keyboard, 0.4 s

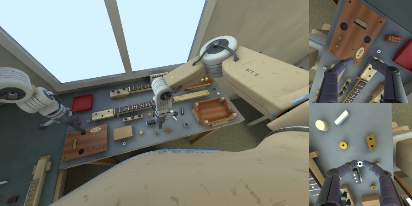R 34 603 238, 0 100 0, -3 0 -100, 10, tips 0 -15 145, 0 12 146. L -383 514 189, 0 100 0, -71 0 71, 34, tips 0 26 146, 0 -25 147. Base. Head -14 57. Camera 645, 0 84 54, 100 0 0

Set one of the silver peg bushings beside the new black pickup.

R> a7 f4 w47 x10
